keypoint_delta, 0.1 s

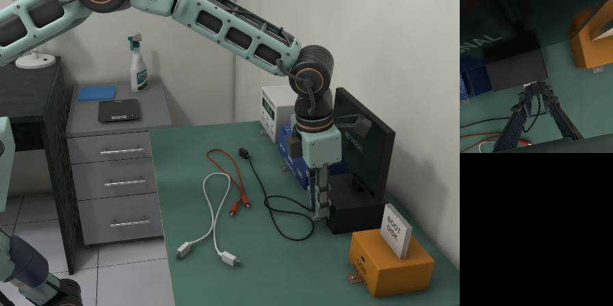R 176 527 781, 15 98 12, 21 8 -98, 20. Base. Camera 587, 0 47 88, 100 -1 0

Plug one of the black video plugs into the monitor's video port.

R508503503508499491504497508 B500500500
